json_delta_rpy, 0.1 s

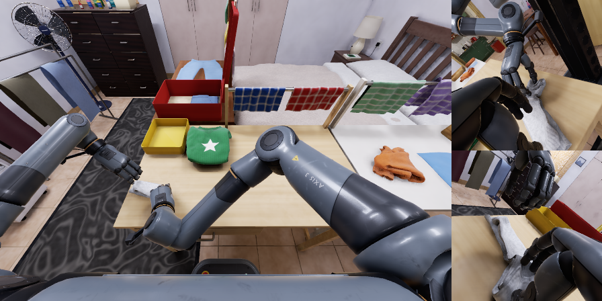R 359 243 811, 21 13 -97, 89 38 24, 37, tips 17 19 124, 26 73 125, 6 73 124, -15 74 121. L 434 385 871, -4 -9 -99, 38 92 -10, 45, tips 17 -16 123, 26 -78 125, 6 -78 124, -15 -78 121. Base. Head 0 50. Camera 127 0 1400, 64 0 -77, 0 -100 0

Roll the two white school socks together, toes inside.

{"right": {"position": {"x": 1.3, "y": -4.2, "z": 0.7}, "rotation": {"roll": 0.1, "pitch": -0.5, "yaw": 2.6}, "grip": 0.42}}
